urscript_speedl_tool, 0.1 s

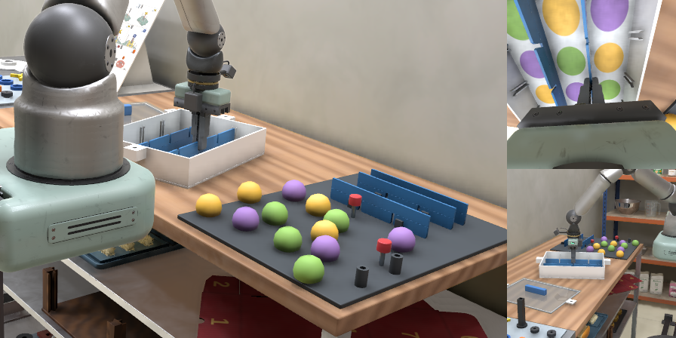R -76 457 1546, 0 100 0, 87 0 -49, 3. Base. Camera 499, 3 31 95, 100 -8 0

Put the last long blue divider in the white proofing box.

speedl(in_tool([0.000, 0.000, 0.000, 0.00, 0.00, 0.00]), a=5)
rq_move(255)
set_base([0.000, 0.000, 0.00])
